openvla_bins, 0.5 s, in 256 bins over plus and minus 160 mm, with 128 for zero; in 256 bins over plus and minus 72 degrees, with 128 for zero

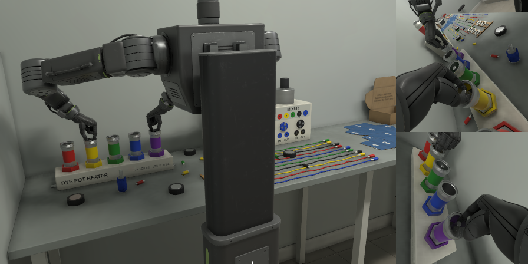R -186 -4 1403, 1 96 28, -93 -10 37, 3, tips 13 27 104, 13 48 106, 6 37 53, -8 36 47, -18 36 43. L -429 33 1306, 5 96 27, -92 15 -35, 2, tips 13 -29 105, 13 -49 106, 6 -38 53, -8 -36 47, -18 -35 42. Base. Camera 528, -4 -96 -27

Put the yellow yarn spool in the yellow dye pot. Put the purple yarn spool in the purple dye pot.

128 128 128 128 128 128 42 127 123 128 127 135 127 128 127 131 128 127 129 128 127 129 128 128 128 128 128 128 40 128 133 128 127 123 128 128 127 130 128 130 131 128 128 129 128 128 128
